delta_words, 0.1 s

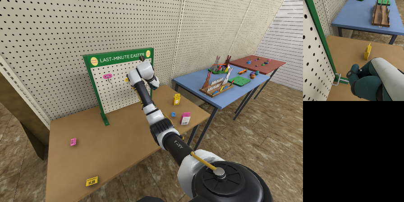R -9 387 670, -38 84 39, 87 18 46, 0, tips 38 79 90, 19 32 79, 5 40 64, -10 38 59, -22 38 54. Base. Head -41 35. Camera 1438, 2 61 79, 100 -3 0

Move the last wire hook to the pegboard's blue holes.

R left 8 up 57 away 3 cw 2 tipleft 1t496501499i500501499m500499501r500500500l500500500
